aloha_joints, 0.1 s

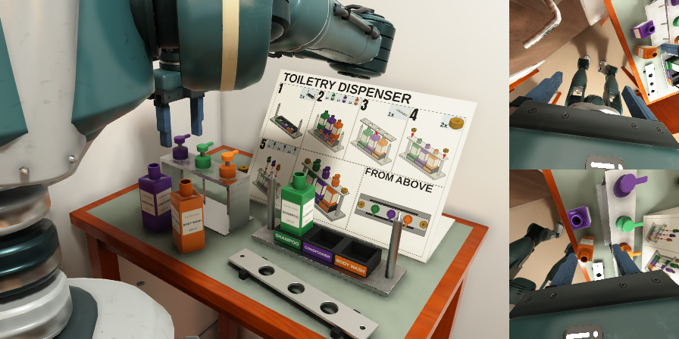R joints 66 44 -73 115 -105 97 23, 400 -163 964, 0 1 -100, 70 -71 0, 66. L joints 167 9 -138 129 -20 49 -126, 279 74 1137, 0 0 -100, 0 -100 0, 110. Torso joints 456. Base. Camera -393 -184 1257, 90 -13 -42, -13 -99 1
[2.914, 0.153, -2.405, 2.250, -0.357, 0.853, -2.191, 1.00, 1.148, 0.774, -1.267, 2.010, -1.840, 1.688, 0.394, 0.60, 0.456, 0.000, 0.000, 0.000]

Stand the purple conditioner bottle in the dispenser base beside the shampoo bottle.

[2.913, 0.154, -2.405, 2.250, -0.357, 0.853, -2.191, 1.00, 1.155, 0.643, -1.291, 1.924, -1.879, 1.689, 0.441, 0.60, 0.456, 0.000, 0.000, 0.000]
